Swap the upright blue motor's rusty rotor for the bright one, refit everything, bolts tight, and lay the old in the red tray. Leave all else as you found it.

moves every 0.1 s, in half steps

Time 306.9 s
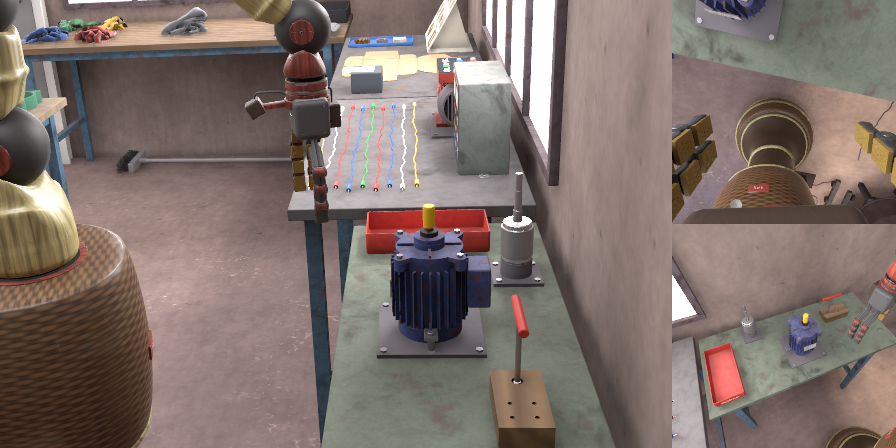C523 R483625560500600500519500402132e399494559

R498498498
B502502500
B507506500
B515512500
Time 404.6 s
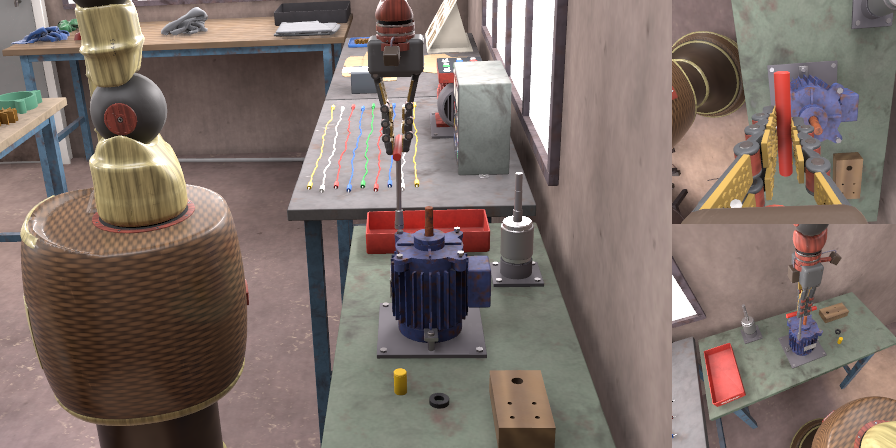C523 R519614604500600500598500481013e429491603

R498496498500612500500
R498496498500612500500
R498496498500612500500
R498496500500612500500
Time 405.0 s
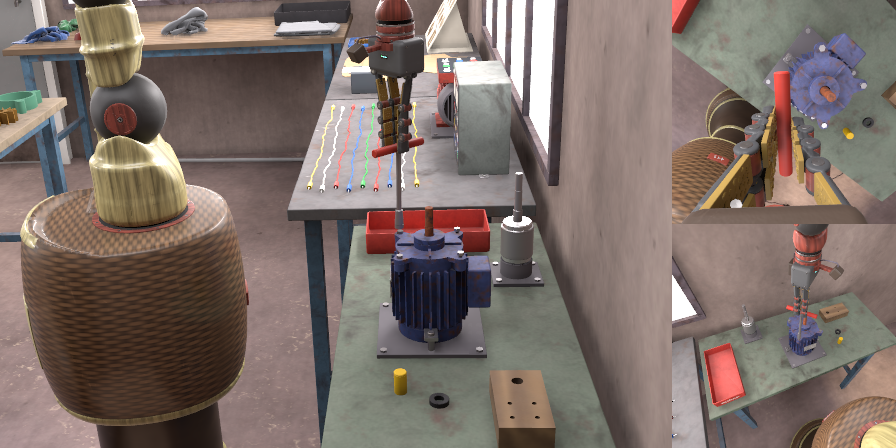C523 R519614604500600500561500421013e429491603

R498496500500612500500
R498496498500614500500
R498498498500614500500
R498498498500612500500
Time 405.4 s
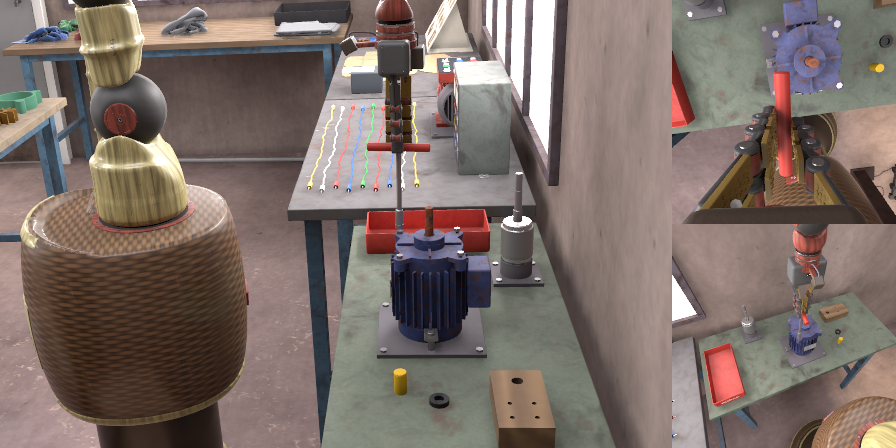C523 R519614604500600500484500401013e429491603

R498496498500612500500
R498496498500612500500
R498496498500612500500
R498496498500612500500
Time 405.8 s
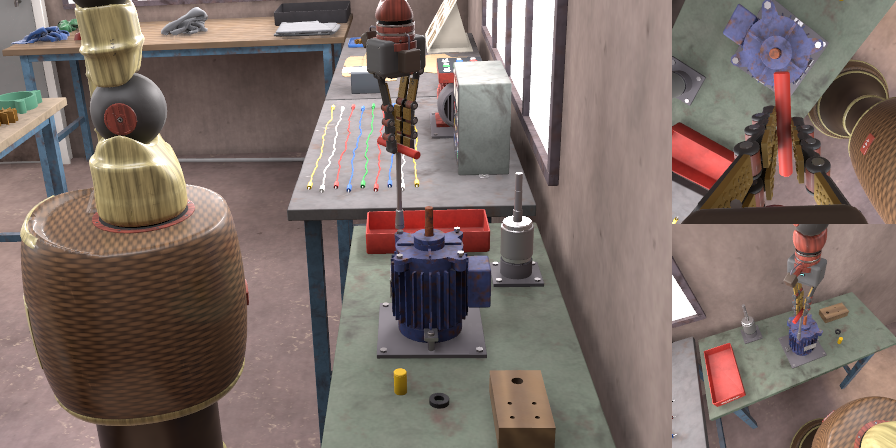C523 R519614604500600500417500445013e429491603

R498496498500612500500
R498496500500612500500
R498496500500612500500
R498496498500612500500
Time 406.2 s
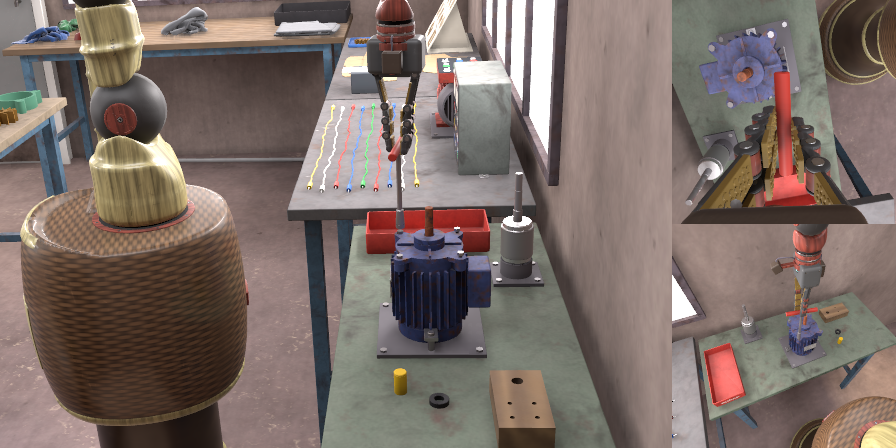C523 R519614604500600500406500533013e429491603

R498496498500606500500
R498496498498568500500
hold
R498496500500504500500
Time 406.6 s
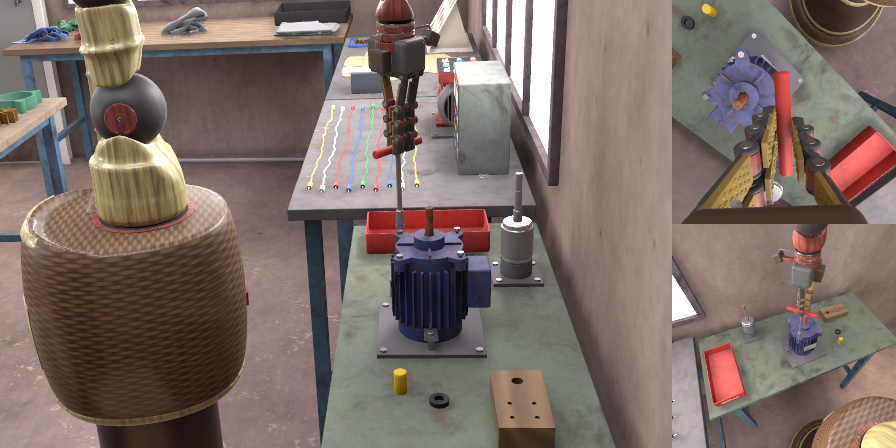C523 R519614604500600500433500575013e429491603

hold
R498498498
R498502498
R496506499
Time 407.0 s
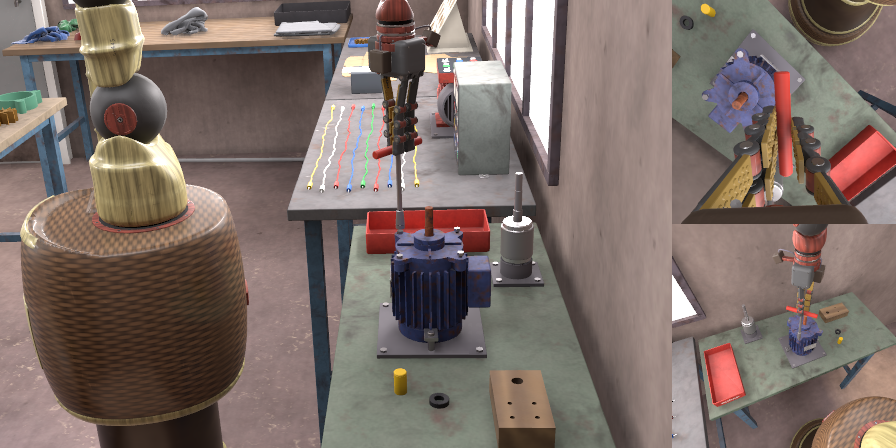C523 R519615604500600500434500575013e429491603

R496510499
R498514498
hold
R498502500
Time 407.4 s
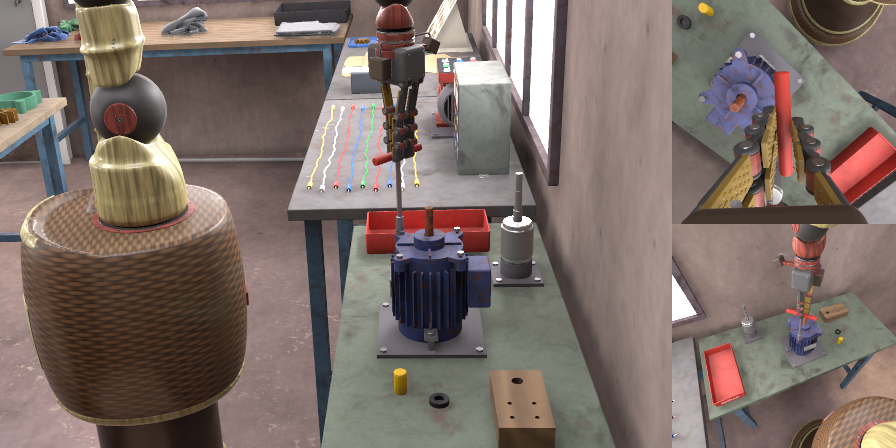C523 R519617604500600500434500575013e430492603

hold
hold
R498498498502454500500
R498498498502410500500
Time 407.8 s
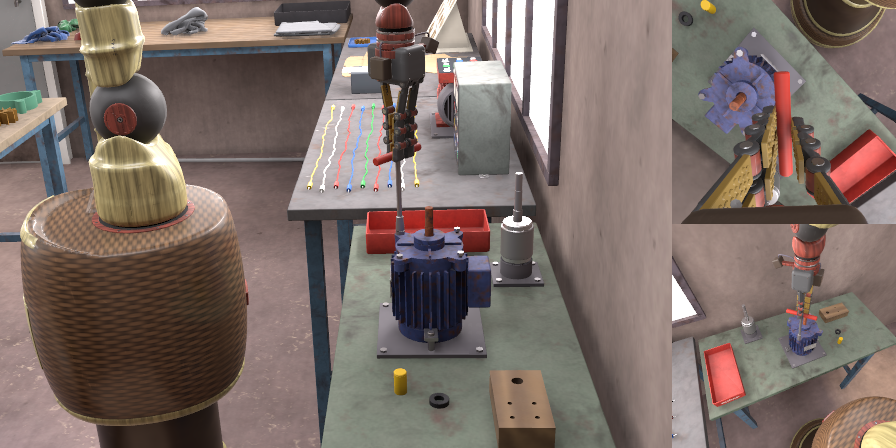C523 R519617604500600500431500573013e430492603

R500498498502390500500
R500498498502388500500
R500498498502388498500
R498498500502388498500
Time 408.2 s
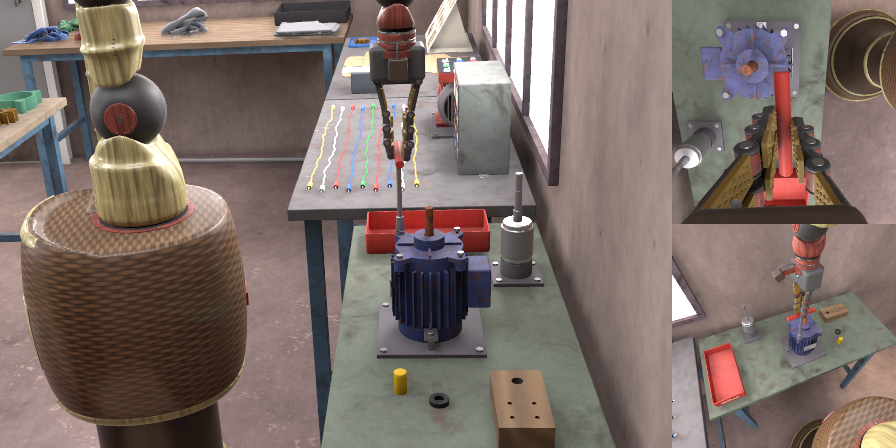C523 R519617604500600500400500501013e430492603

R498498500500388498500
R498498500500388500500
R498498498502388500500
R498498498502386500500
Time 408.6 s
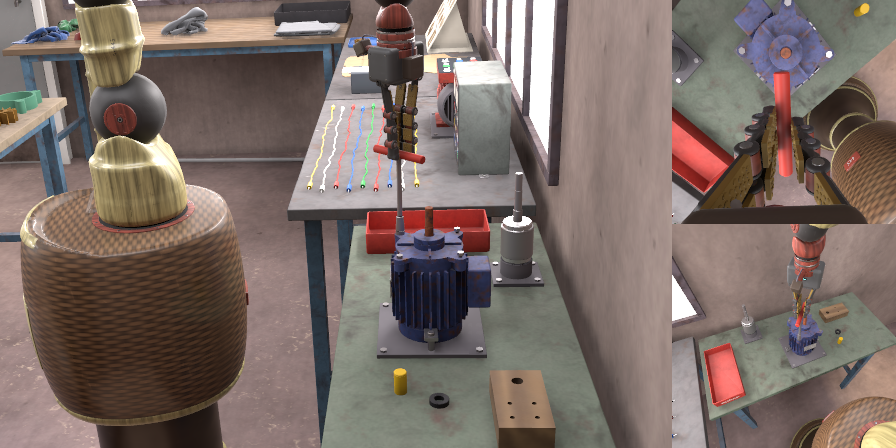C523 R519617604500600500431500428013e430492603

R498498498500386500500
R498498498500388500500
R498498498500388500500
R498498498500388500500
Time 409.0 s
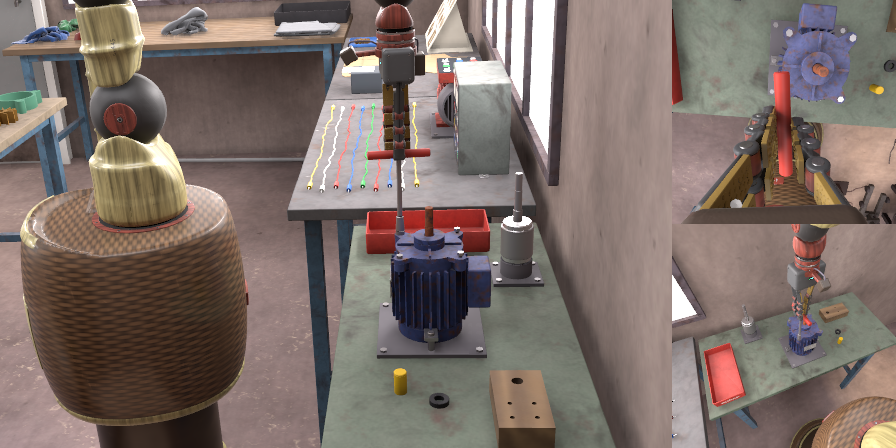C523 R519617604500600500516500401013e430492603

R498498498500388500500
R498498498500388500500
R498498498500388500500
R498498500500386500500
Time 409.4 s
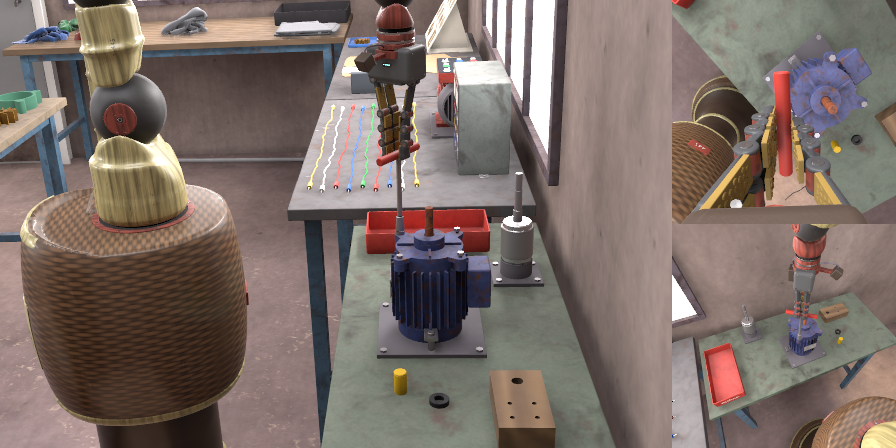C523 R519617604500600500577500436013e430492603

R498498500500386500500
R498498500500388500500
R498498498502388500500
R498498498502388500500
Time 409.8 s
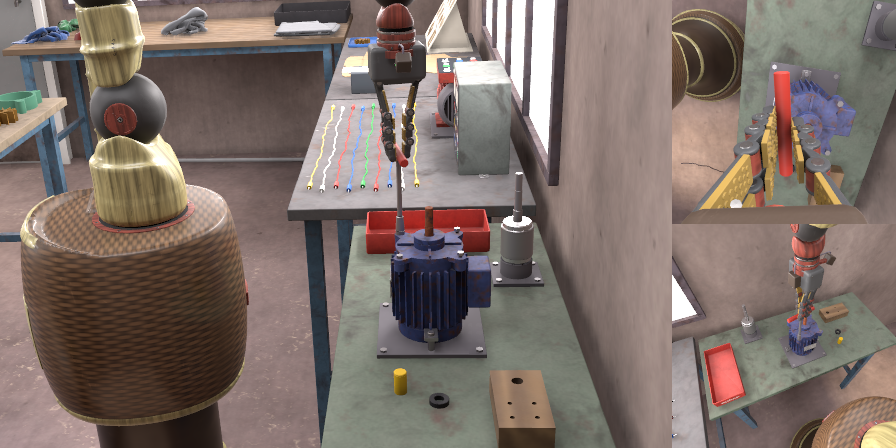C523 R519617604500600500597500523013e430492603

R498498498502388500500
R498498500500388498500
R498498500500388498500
R498496500502394500500
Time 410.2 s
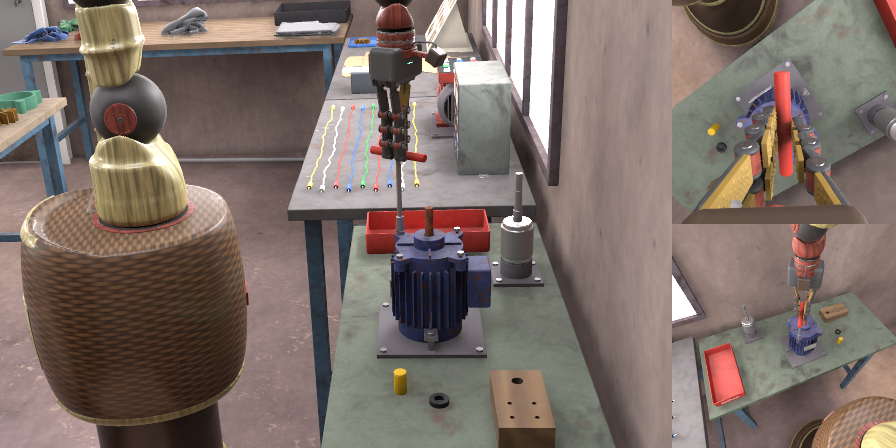C523 R519617604500600499549500587013e430492603

R498484498502432500500
R498474498502482500500
R498474498500542498500
R498486498500588500500
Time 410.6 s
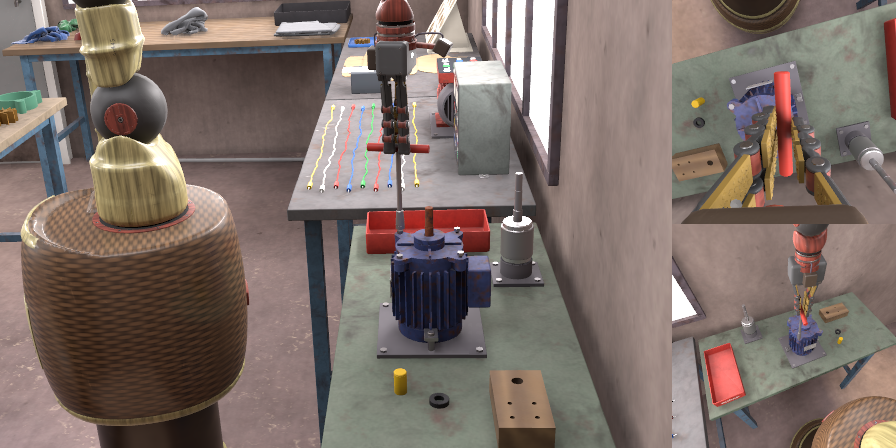C523 R519614604500600500527500596014e428491603

R498496500500608500500
R500498500500612500500
R500498498500612500500
R498496498500612500500
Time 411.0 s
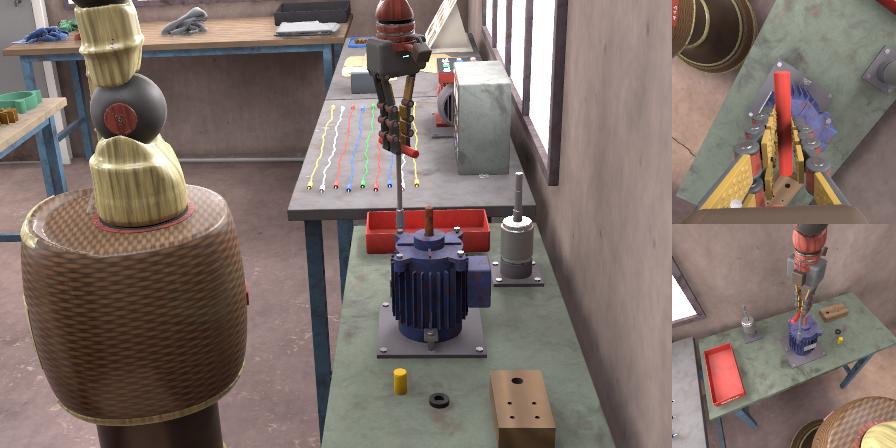C523 R519614604500600500591500541013e428491603

R498496498500612500500
R498496498500612500500
R498496498500612500500
R498496498500612500500
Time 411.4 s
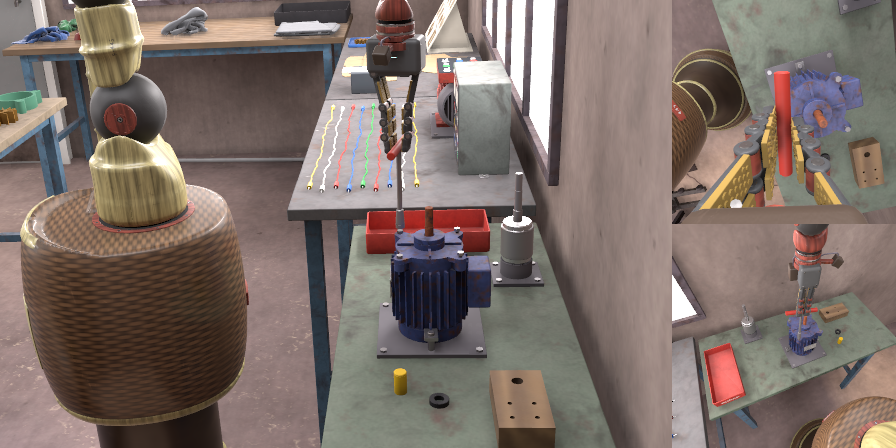C523 R519614604500600500596500471013e428491603

R498496500500612500500
R498496500500612500500
R498496498500612502500
R498496498500612500500
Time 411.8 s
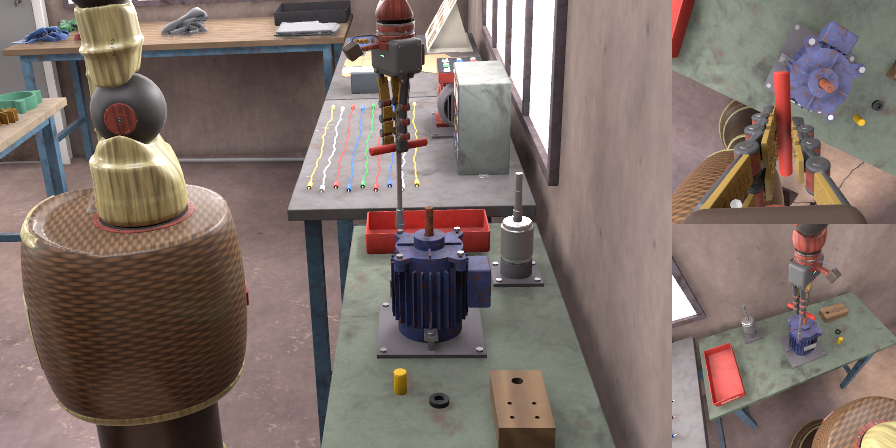C523 R519614604500600500544500410013e429491603

R498498498500612500500
R496496499500612500500
R498496498500614500500
R498496498500614500500
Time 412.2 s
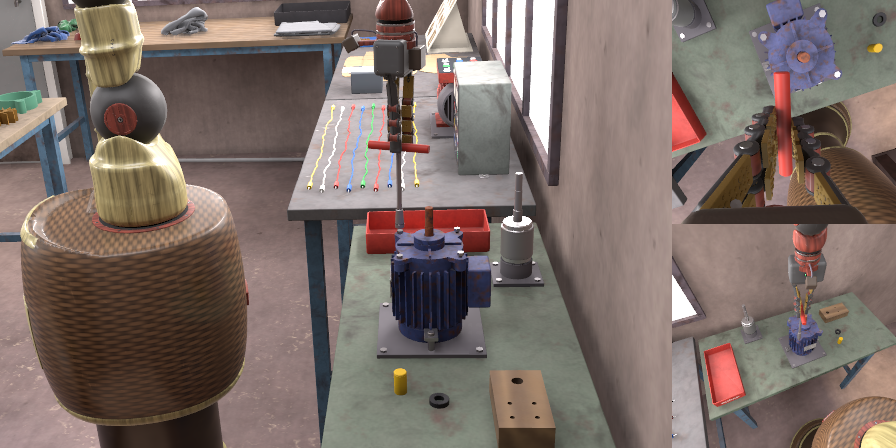C523 R519614604500600500455500411013e428491603

R498498498500612500500
R498496498500612500500
R498496500500612500500
R498496500500612500500
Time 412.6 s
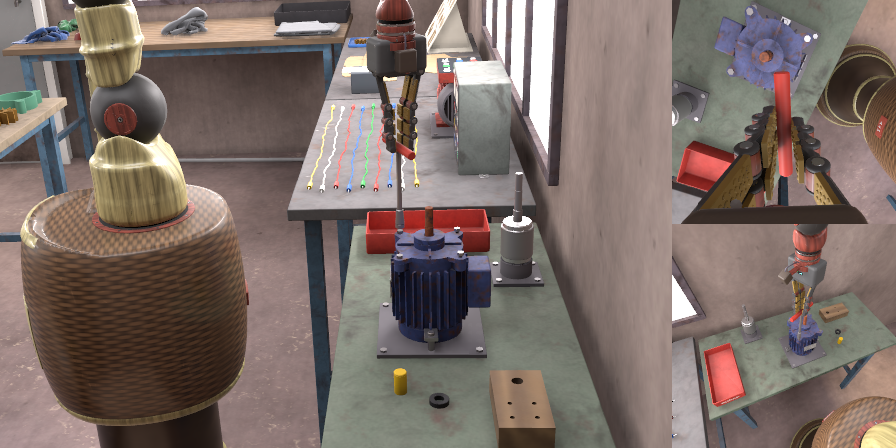C523 R519614604500600500404500473013e429492603

R498496498500612500500
R498496498500612500500
R498496498500612500500
R498496498498604500500
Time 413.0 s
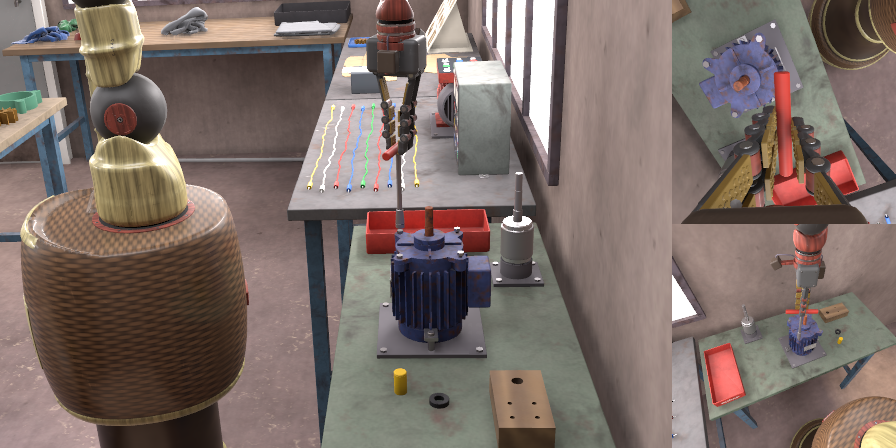C523 R519614604500600500409500543013e429492603

R498496498498568500500
hold
hold
hold
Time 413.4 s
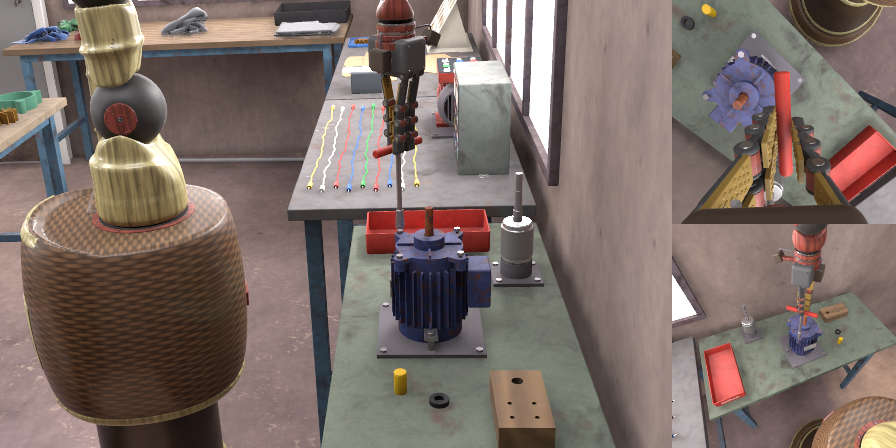C523 R519614604500600500433500575013e429492603

R498502498
R498506500
R498512500
R498514498
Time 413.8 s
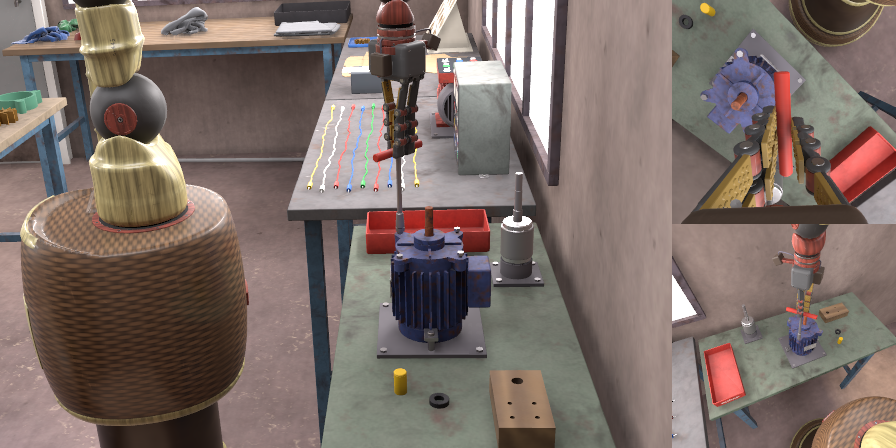C523 R519616604500600500433500574013e430492603

R498510498
R498502498502502498500
hold
hold
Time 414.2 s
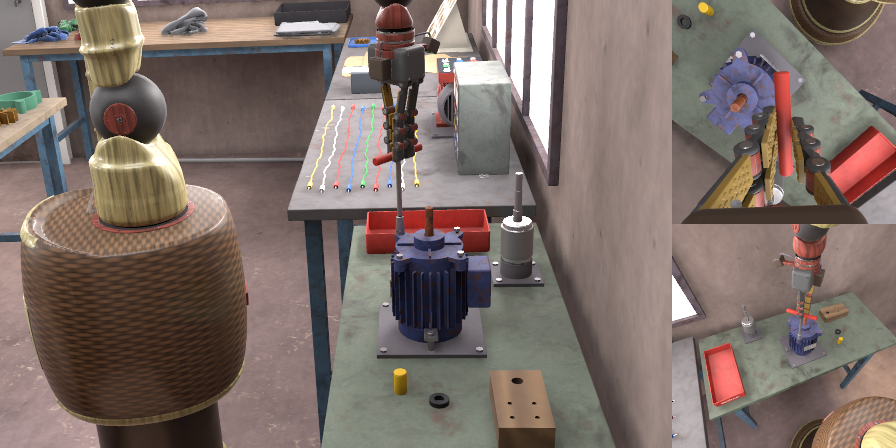C523 R519617604500600500434500575013e430492603

R498498500500454500500
R498498500500408500500
R498498498500388500500
R498498498502388500500
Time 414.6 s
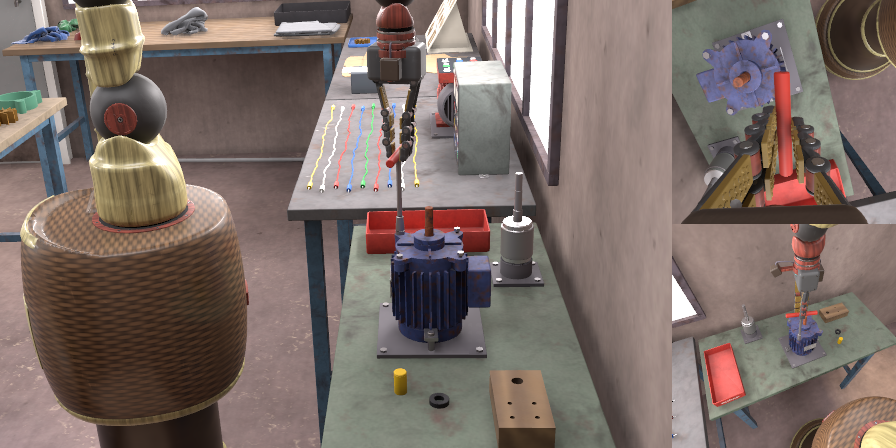C523 R519617604500600500405500531013e430492603

R498498498502388500500
R498498498502388500500
R498498498502388500500
R498498498502388500500
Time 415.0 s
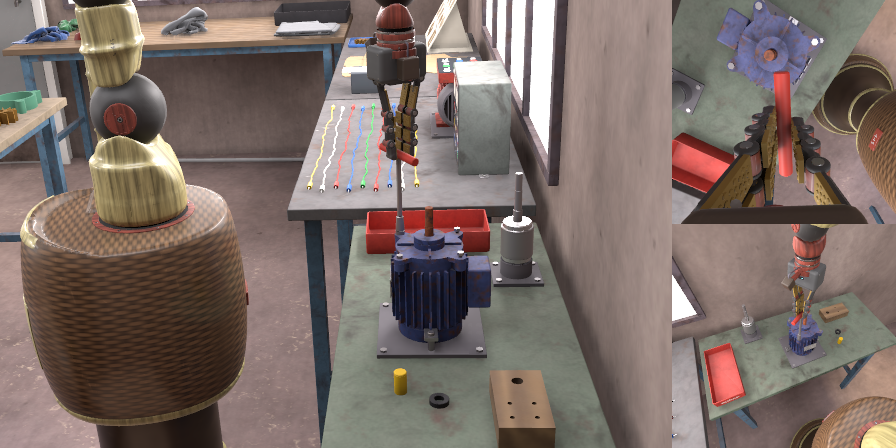C523 R519617604500600500418500443013e430492603

R498498500500388500500
R498498500500388500500
R498498500502388500500
R498498498502388500500
